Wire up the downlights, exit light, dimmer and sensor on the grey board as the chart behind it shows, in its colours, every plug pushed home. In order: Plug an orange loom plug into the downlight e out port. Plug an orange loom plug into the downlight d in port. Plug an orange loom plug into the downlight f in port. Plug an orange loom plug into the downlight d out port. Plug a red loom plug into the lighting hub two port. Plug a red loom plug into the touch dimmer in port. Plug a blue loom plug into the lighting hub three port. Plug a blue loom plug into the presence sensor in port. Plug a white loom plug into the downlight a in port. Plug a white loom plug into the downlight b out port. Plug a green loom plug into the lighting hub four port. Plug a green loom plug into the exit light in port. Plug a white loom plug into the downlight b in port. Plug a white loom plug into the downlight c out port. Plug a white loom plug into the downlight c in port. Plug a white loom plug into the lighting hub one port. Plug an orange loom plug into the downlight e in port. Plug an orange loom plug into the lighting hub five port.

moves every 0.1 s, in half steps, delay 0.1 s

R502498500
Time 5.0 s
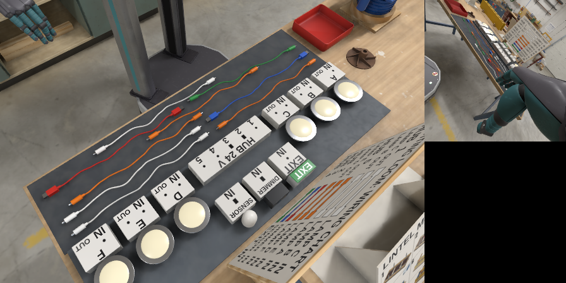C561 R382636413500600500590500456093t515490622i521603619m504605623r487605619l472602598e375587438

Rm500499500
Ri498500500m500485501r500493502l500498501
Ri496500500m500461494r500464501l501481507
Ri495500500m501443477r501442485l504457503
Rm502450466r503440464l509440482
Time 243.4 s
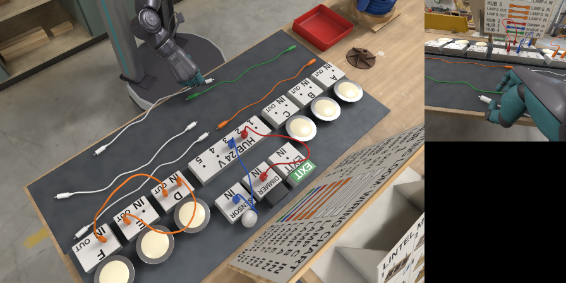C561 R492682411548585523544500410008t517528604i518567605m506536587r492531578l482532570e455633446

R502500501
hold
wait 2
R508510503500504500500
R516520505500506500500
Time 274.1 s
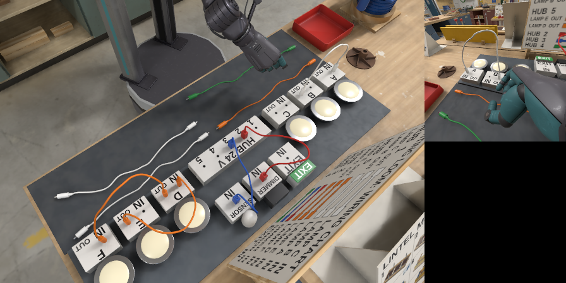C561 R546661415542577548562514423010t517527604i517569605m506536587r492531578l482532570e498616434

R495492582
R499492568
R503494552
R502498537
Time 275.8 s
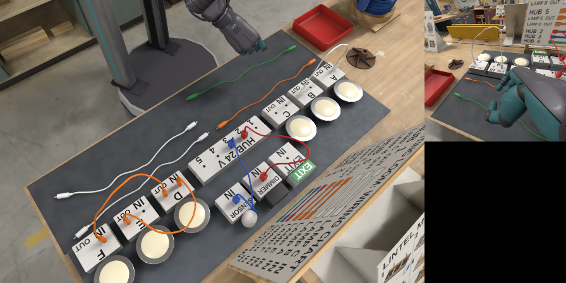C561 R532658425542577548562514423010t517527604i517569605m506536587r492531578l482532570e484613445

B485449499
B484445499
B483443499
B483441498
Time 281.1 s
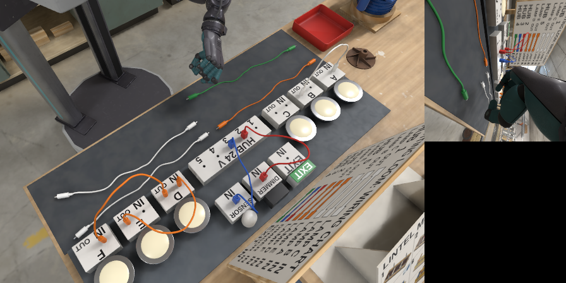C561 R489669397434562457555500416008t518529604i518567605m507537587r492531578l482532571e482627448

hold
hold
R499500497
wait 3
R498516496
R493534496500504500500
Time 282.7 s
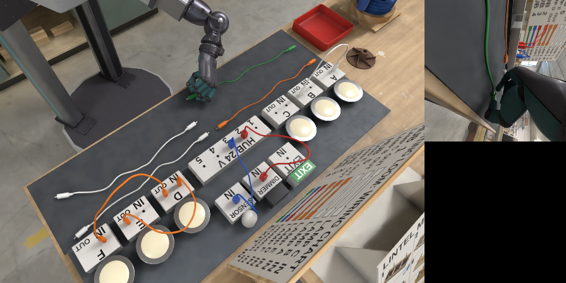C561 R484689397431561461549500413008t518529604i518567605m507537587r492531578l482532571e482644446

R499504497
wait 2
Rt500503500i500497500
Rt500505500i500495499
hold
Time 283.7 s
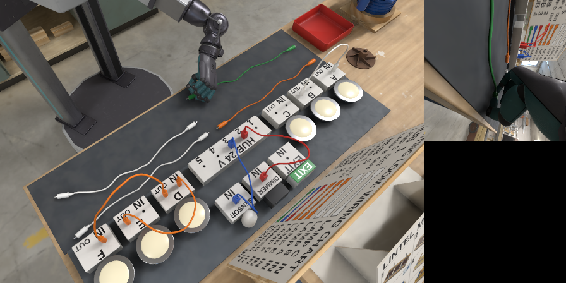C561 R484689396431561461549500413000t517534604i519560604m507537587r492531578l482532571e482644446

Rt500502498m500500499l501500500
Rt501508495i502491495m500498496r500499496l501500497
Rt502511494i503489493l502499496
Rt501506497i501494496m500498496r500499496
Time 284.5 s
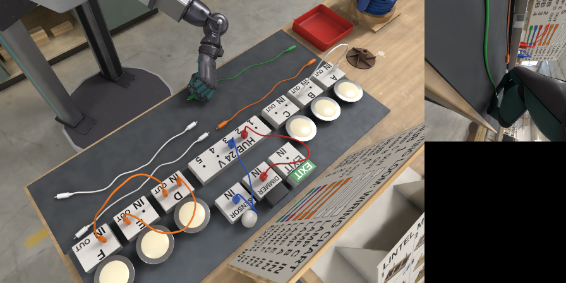C561 R484689396431561461549499413000t517536604i519558603m507533580r492530573l483531564e482644446

Rt501507495i501491495m500499496r500499496
Rt501509494i501490494m500499496r500499496l501500497
Rt501504496i501494496m500499496r500499496
Ri501494497m500500496r500500496l500501498
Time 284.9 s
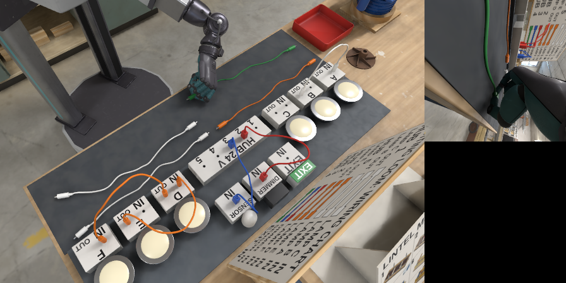C561 R484689396431561461549500413000t518536604i519558603m507532576r492528569l484530560e482644446

hold
Rm500500497r500500497l500501499
hold
hold
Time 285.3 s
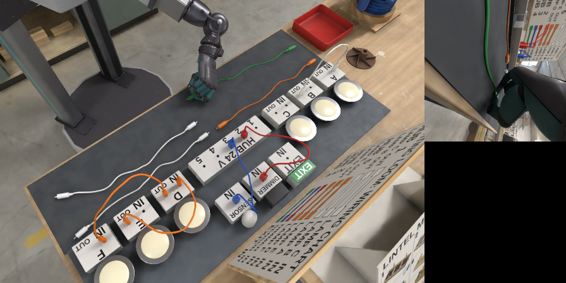C561 R484689396431561461549500413000t518536604i519559603m507532570r492528565l483531557e482644446

hold
hold
Rm500501500r499501498l501499505
hold
hold
Rl501500504
Rl502500504
Rl502500504
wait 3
R501498498
R501494498
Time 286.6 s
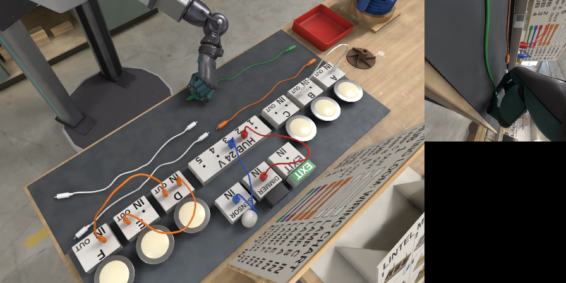C561 R484689396431561461549500413000t518536604i519559603m507533570r492529566l483529561e482644446

R501488498
R499482497501502498500
R499476497503500495500
R500470496507500493500
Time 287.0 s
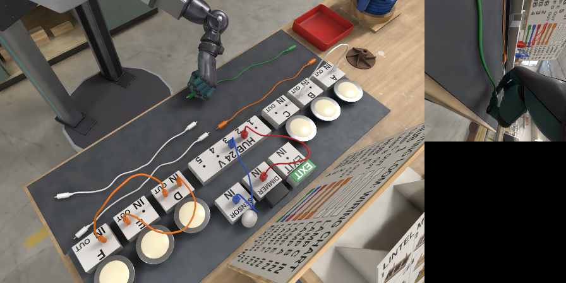C561 R484687396431562462548500412000t519536604i519559604m507533570r492529566l483529561e482642446

R500458493511500486500
R501448487514498481500
R502450473519498477500
R507458458521498473500
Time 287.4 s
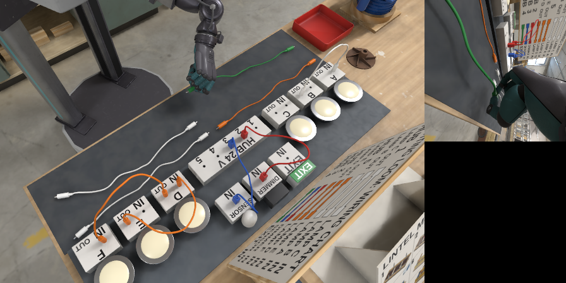C561 R484677395440573468549502413000t519536604i519559604m507533570r492529566l483529561e478631443

R509468444521498473500
R509476435521498473500
R504480432521498470500
R498482435521498470500
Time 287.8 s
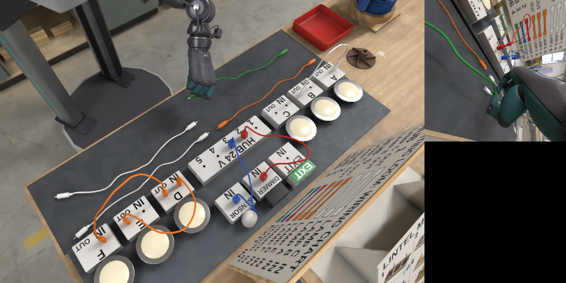C561 R487671383457588481551506414000t519536604i519559604m507533570r492529566l483529561e472619429

R492484441521498470500
R488484448521498470500
R486486458521498473500
R490490466521498473500
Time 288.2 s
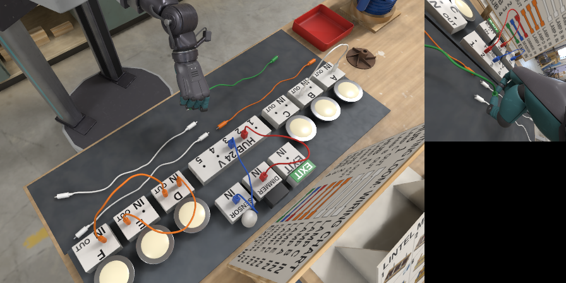C561 R485668372477597495554509416000t519536604i519559604m507533570r492529566l483529561e462612413

R506492464521498470500
R520494456521498470500
R528496451522498471500
R533496450522498471500
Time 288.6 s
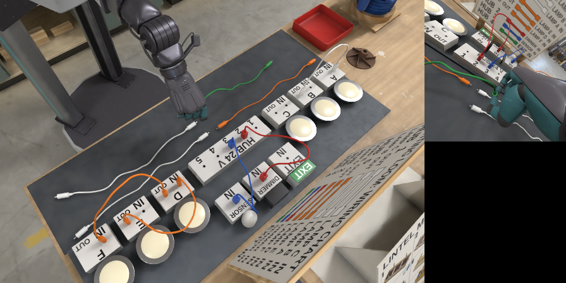C561 R488666364498599511557510419000t519536604i519559604m507533570r492529566l483529561e455610400

R533496450521498470500
R533496450521498470500
R532498452521498473500
R532500452522498471500
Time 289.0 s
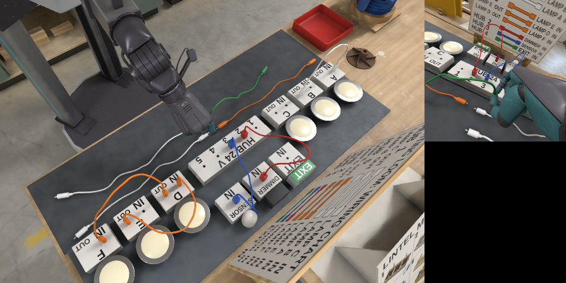C561 R496665354519595527561510421000t519536604i519559604m507533570r492529566l483529561e453612383

R533506454522498471500
R532514456521500473500
R524526461516500477500
R518534467513500482500
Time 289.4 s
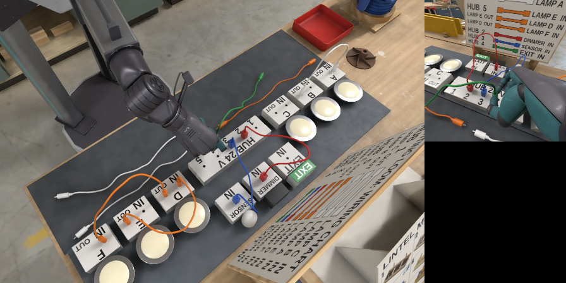C561 R503666345536584541564510424000t519536604i519559604m507533570r492529566l483529561e453618366

R509532477508502486500
R502522485504504490500
R500514493
hold
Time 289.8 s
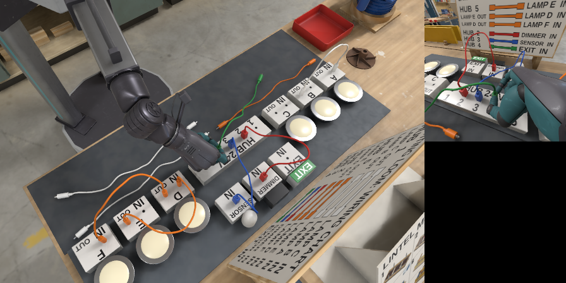C561 R505672340544578545564508423000t519536604i519559604m507533570r492529566l483529561e451626359

hold
R500500500
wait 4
R502500501
hold
hold
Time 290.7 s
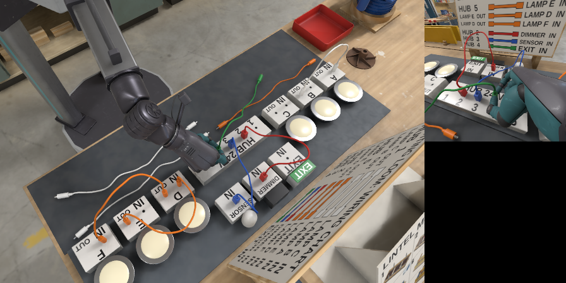C561 R505672340544578544563508423000t519536604i519559604m507533570r492529566l483529561e451627359

hold
R500506500501500498500
R500510500
R501510498499500497500
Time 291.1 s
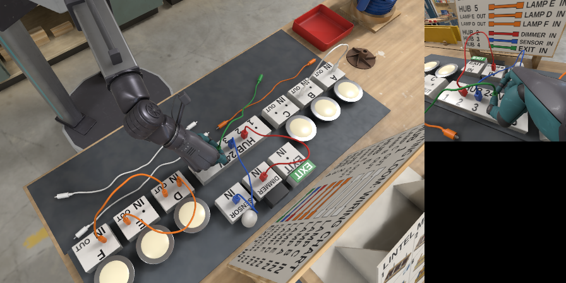C561 R505672341544578544563508423000t519536604i519559604m507533570r492529566l483529561e451628359

R503508499
R502506501501500498500
R500506500
R500508500
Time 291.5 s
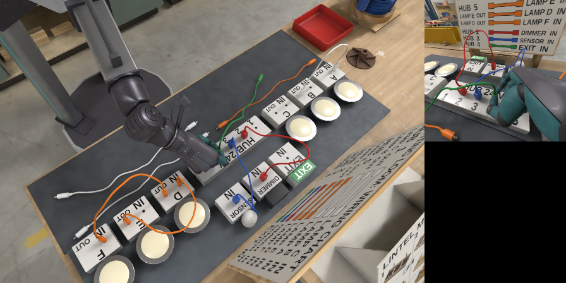C561 R505674341546577545564507423000t519536604i519559604m507533570r492529566l483529561e451630359

R500508500
R501506498
R501506498
R502506501
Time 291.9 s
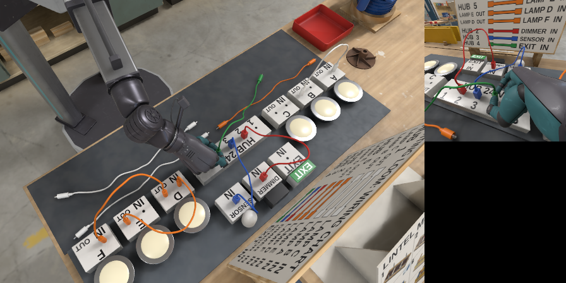C561 R505676340546577545564507423000t519536603i519559603m507533570r492529566l483529561e451631359

hold
hold
hold
R503506499t499504499i501497499m499503516r499502511l500503509
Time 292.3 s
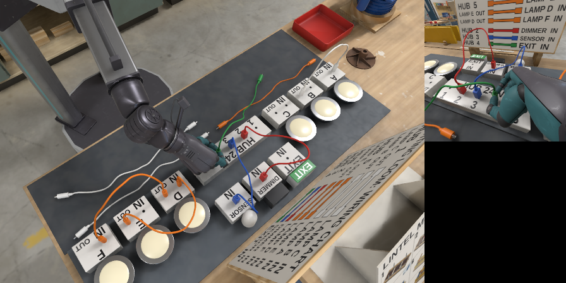C561 R505676341546577545564507423000t519536603i519559603m507533570r492529566l483529561e451631359

R501510498t499508496i501493496m500502512r499502507l500503506
R501512498t500514493i502488493m500501505r500501501l500502501
R503512499t501517489i503485490m500499496r500499496l502500496
R503514499t501519488i502484490r500499496
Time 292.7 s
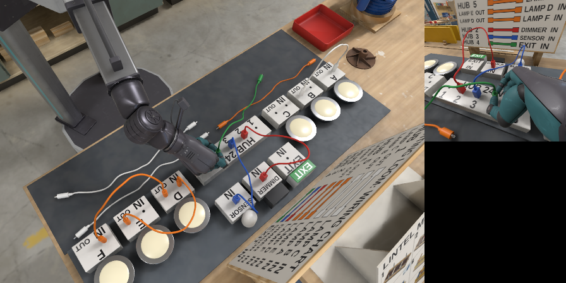C561 R505677340546577545564507423000t519536604i520558603m507534581r492530573l482531566e451632359

R503514499t502520486i501484489m500499496r500499496l502500496
R503514499i502485490m500499496r500499496l501500496
R503512499t502521486m500499496r500499496l501500496
R503512499m500499496r500500496l501500497
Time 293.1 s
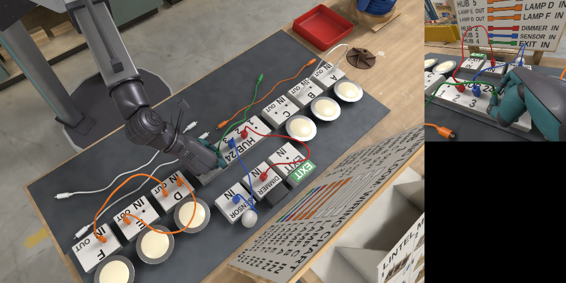C561 R505678340546577545564507423000t519536604i519557602m507533575r492529568l483531561e451633359

R503514499
Ri503485491m500500497r500500497
hold
hold
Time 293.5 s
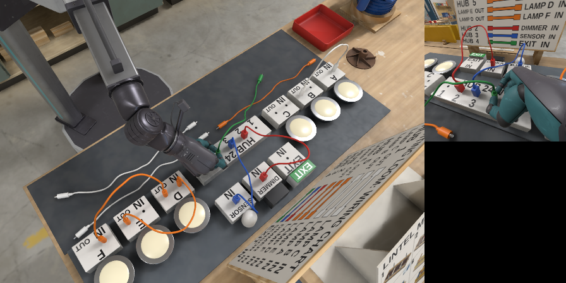C561 R505678340546577545564507423000t520536604i520557602m507532571r492529565l483531558e451634358

hold
R503512502
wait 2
R503500499t500511493i501492496
Rt500501500i500501500r500500501l500500501
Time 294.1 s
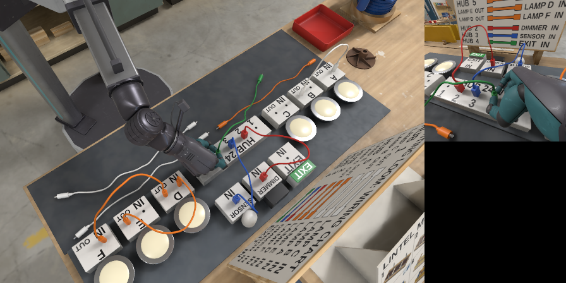C561 R505678340546577545564507423000t520536604i519557602m507532570r493529564l483531557e451633358

R502502501t500499500r500500501l500500501
Rr500500499l501500500
Rt500498500i500499500r500500499l500500499
Ri500501500
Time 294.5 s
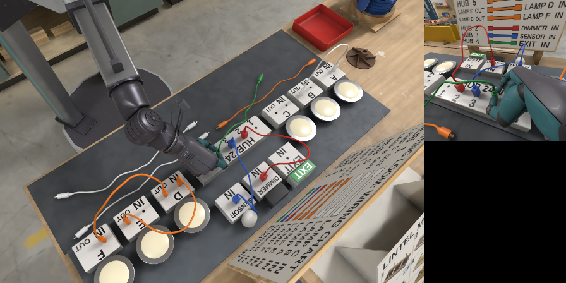C561 R505678340546577545564507423000t520535605i519559602m507532570r493528565l483530557e451633358

Rt500494500i499504501m500500501r500500501l500500501
Rt499491500i499510502m500500503r499501505l500500502
Rt499493501i498510503m500502511r499501506l500501508
Rt498498500i499505502m500502508l500500506
R498494496t499502499i500499501m500503509r500501504l500501506
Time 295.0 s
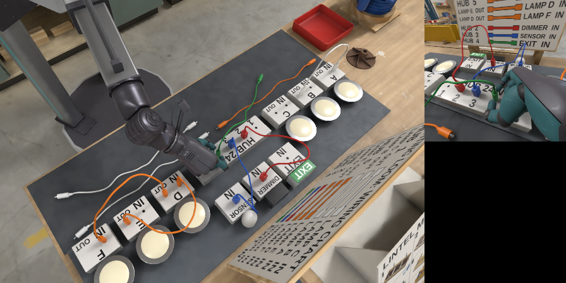C561 R505678340546577545564507423009t519526605i518568604m507532575r492529569l482531560e451633359

R490476489m500501503r500501503
R477456488m500501503r500501503
R458442500m500501503r499501503l500501502
R443444524r499501503l500501502
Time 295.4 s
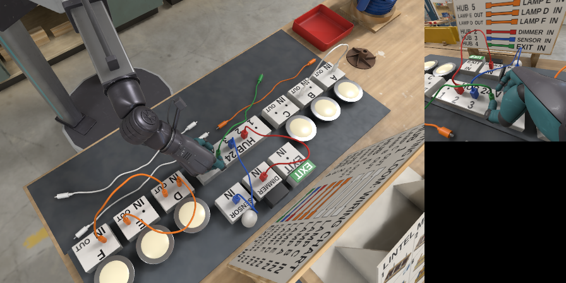C561 R502673339546577545564507423008t518528604i518567605m507535582r492530574l482531565e448629357

R434458553m499501503r500501503l500501502
R436472578m499501503l500501502
R441478588500496500500m500501502l500500504
R465484591499492502500
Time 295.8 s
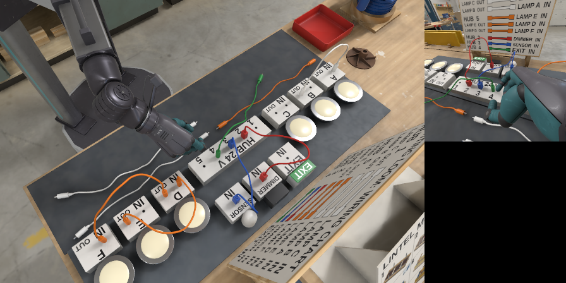C561 R489664349546577544563507423008t518529604i518567605m506536586r492532577l482532568e436620369

R511494589497488501500l500500501
R554502585496482502500l500500501
R577506578496478502500
R584506573494478501500
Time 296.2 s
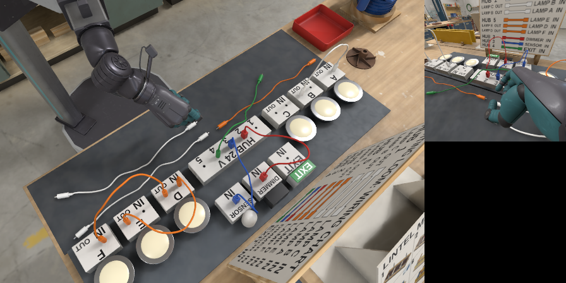C561 R489662368542579546569505428008t518529604i518567605m507536587r492532578l482532570e436618385

R587508572494476501500l501500500
R588508571494476501500
R586508570493478500500
R587508572493478500500
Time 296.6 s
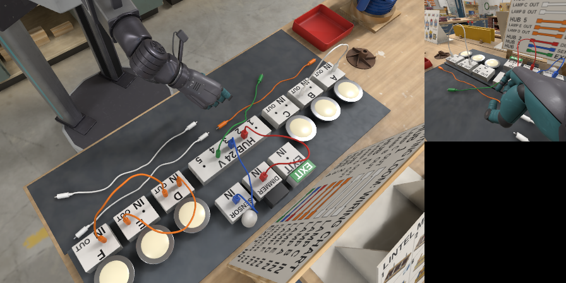C561 R507663384532581549581503441008t518529604i518567605m507536587r492532578l482532571e452618393

R587510572496476500500
R585520569496478500500
R578538564496482500500
R567556555496488500500
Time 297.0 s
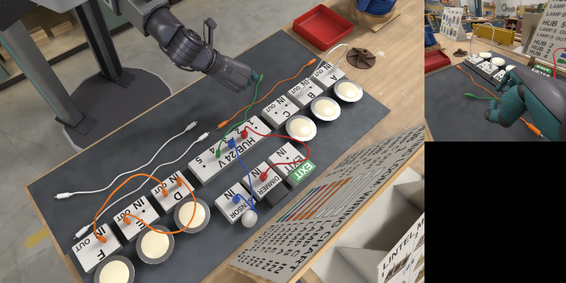C561 R524666399523584549589501455008t518529604i518567605m507536587r492532578l482532570e469620401

R552562541498494499500
R536558529
R524546517500498500500
R516530512
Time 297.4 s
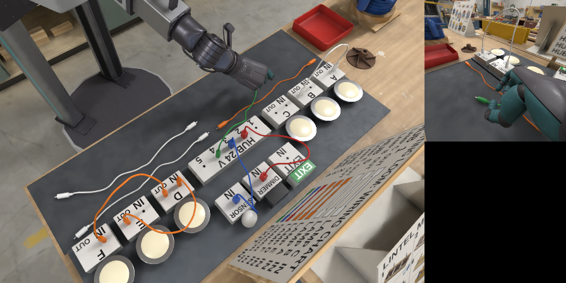C561 R536678409521585549592501460008t518529604i518567605m507536587r492532578l482532570e480630407

R509514505
hold
R501502498
hold
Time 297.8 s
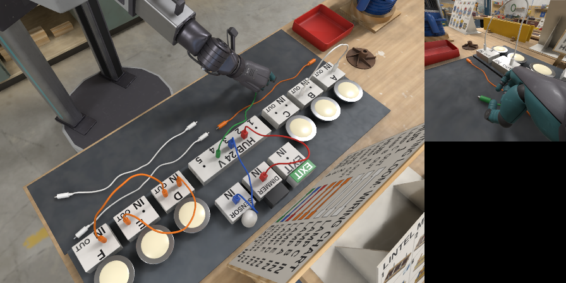C561 R538682411520585549592501461008t518529604i518567605m507536587r492532578l482532570e482633408

hold
R503510507
R506522513
R511528516499500497500
R511530516
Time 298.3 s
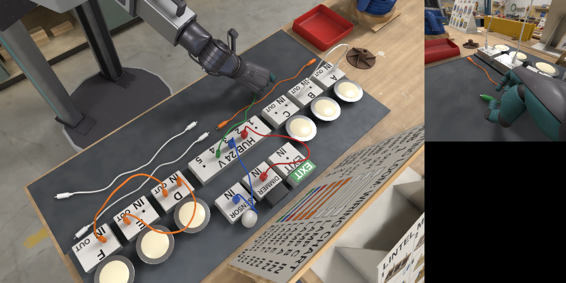C561 R538684412520585549592501461008t518529604i518567605m507536587r492532578l482532570e483635409

R505528510
R502524504
R502516501
hold
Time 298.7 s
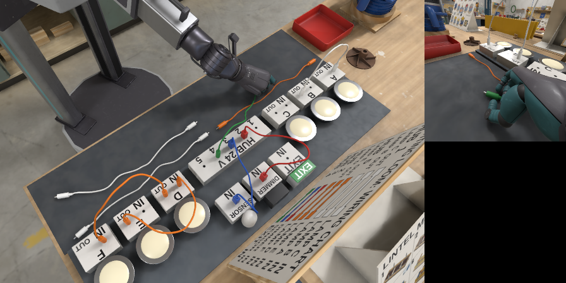C561 R540690415521585549592499461008t518529604i518567605m507536587r492532578l482532570e484641411

R501504498
hold
Ri499500500
hold
